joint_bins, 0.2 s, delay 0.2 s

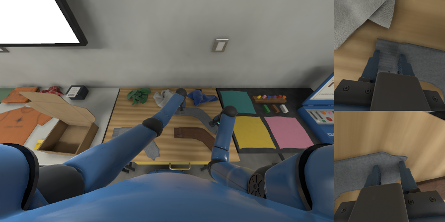R joints 21 9 101 0 -109 40, 455 -361 815, 0 0 -100, -87 -49 0, 41. L joints -31 46 40 -4 -80 31, 622 -90 816, 12 0 -99, -1 -100 0, 41. Torso joints 658. Base. Head 0 56. Camera 100 0 1572, 56 0 -83, 0 -100 0

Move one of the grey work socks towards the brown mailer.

127 129 127 128 129 129 58 127 130 123 128 130 129 58 128 128 128 128 128 128
